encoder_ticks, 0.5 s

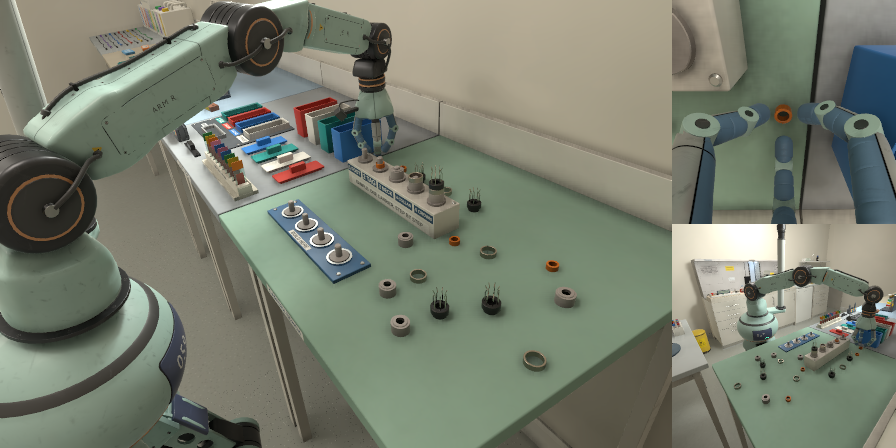R joints -38 63 40 -5 70 -38, 531 430 37, 0 1 -100, 22 97 1, 30, tips 0 -23 146, 20 11 146, -20 11 146. Torso joints 277. Base. Camera 259 -559 497, 13 83 -54, 97 -22 -11
1616,2769,2505,1994,2846,1619,30,0,-23,146,20,11,146,-20,11,146,277,0,0,2048

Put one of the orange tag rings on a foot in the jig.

1619,2800,2478,1994,2841,1616,29,0,-23,146,20,11,146,-21,12,146,277,0,0,2048
